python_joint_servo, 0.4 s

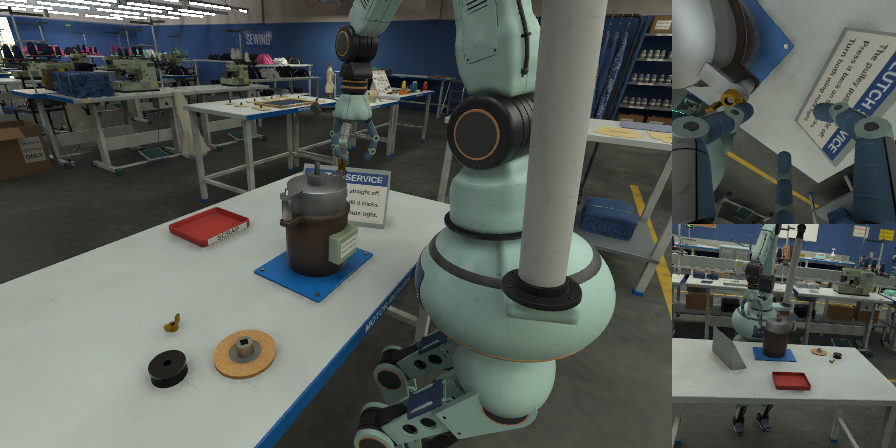R joints 33 3 129 8 40 49, 275 -188 236, 1 0 -100, 2 -100 0, 71, tips 0 -45 147, 37 22 147, -37 22 147. Torso joints 241. Base. Camera 18 650 467, 29 -85 -44, -94 -34 3
arm.servo_j([0.583, 0.045, 2.251, 0.141, 0.707, 0.864])
arm.gripper.move(0.071)
arm.move_thumb(0.000, -0.045, 0.147)
arm.move_index(0.037, 0.022, 0.147)
arm.move_middle(-0.037, 0.022, 0.147)
torso.move(0.241)
base.move(0.000, 0.000, 0.000)

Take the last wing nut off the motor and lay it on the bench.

arm.servo_j([0.490, 0.042, 2.248, 0.116, 0.699, 0.981])
arm.gripper.move(0.069)
arm.move_thumb(0.000, -0.042, 0.146)
arm.move_middle(-0.037, 0.022, 0.146)
